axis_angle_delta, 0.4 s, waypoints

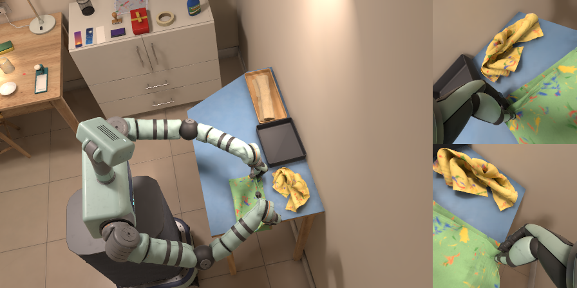R 614 -171 21, -37 18 -91, 89 -20 -41, 0, tips 13 32 105, 18 41 105, 3 41 106. L 617 38 30, -39 -5 -92, -91 -12 40, 0, tips 13 -29 105, 18 -41 105, 3 -40 106. Base. Camera 431 -734 1616, 2 53 -85, 98 -19 -9

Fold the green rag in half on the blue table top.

right position: 0.3 0.0 0.2; thumb: 0.1 1.3 -0.5; index: -0.1 -0.7 -0.3; middle: 0.1 -0.6 -0.4
left position: 0.7 0.0 0.2; thumb: 0.1 -1.4 -0.4; index: -0.1 0.8 -0.3; middle: 0.1 0.5 -0.3
base: 0.0 0.0 0.0
